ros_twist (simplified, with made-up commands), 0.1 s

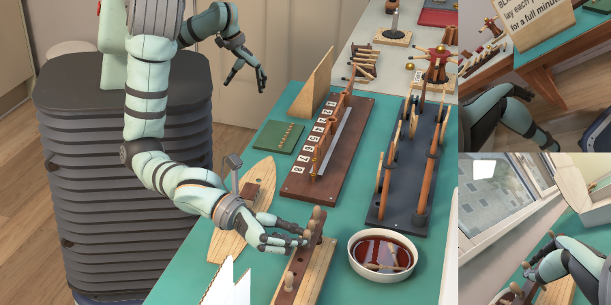R 297 -644 100, 98 -11 -17, -12 -99 -3, 2, tips 13 28 105, 13 48 106, 5 37 58. L 292 143 -20, -23 -14 -96, -97 9 22, 81, tips 13 10 103, 18 -89 104, 3 -90 105. Base. Camera 116 -1398 764, 7 84 -54, 100 -9 -1

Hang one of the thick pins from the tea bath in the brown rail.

right_twist: {linear: {x: 0.000, y: 0.000, z: 0.000}, angular: {x: 0.00, y: 0.00, z: 0.00}}
right_gripper: {position: 0.002}
right_thumb: {thumb_x: 0.000, thumb_y: -0.029, thumb_z: 0.001}
right_index: {index_x: -0.002, index_y: 0.032, index_z: 0.002}
right_middle: {middle_x: 0.000, middle_y: 0.001, middle_z: 0.010}
left_twist: {linear: {x: 0.000, y: 0.000, z: 0.000}, angular: {x: 0.00, y: 0.00, z: 0.00}}
left_gripper: {position: 0.081}
left_thumb: {thumb_x: 0.000, thumb_y: 0.000, thumb_z: 0.000}
left_index: {index_x: 0.000, index_y: 0.000, index_z: 0.000}
left_middle: {middle_x: 0.000, middle_y: 0.000, middle_z: 0.000}
cmd_vel: {linear: {x: 0.000, y: 0.000}, angular: {z: 0.00}}
